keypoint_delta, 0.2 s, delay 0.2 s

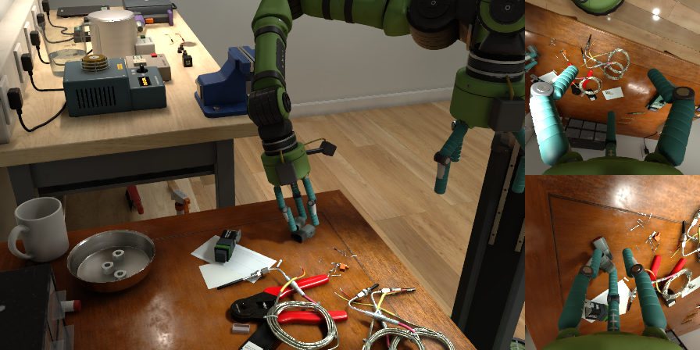R 79 552 830, 29 94 -17, 81 -34 -48, 36. L 275 335 595, 0 100 0, 88 0 -47, 102. Camera 601, 0 48 88, 100 0 0

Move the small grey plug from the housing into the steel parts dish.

R474468498501497486472499470 L500500500
